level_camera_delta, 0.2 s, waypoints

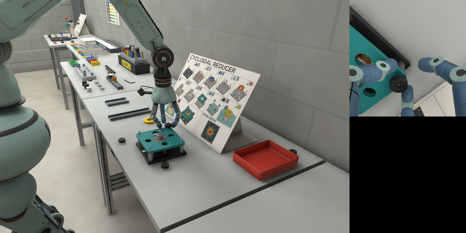R -39 439 897, 2 100 0, 74 -2 67, 38, tips 0 -24 146, 22 12 147, -28 15 148. Base. Camera 1305, 0 42 91, 100 0 0

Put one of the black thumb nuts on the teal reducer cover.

R503500494499441500495t500500500i499500500m507497499 B500499499
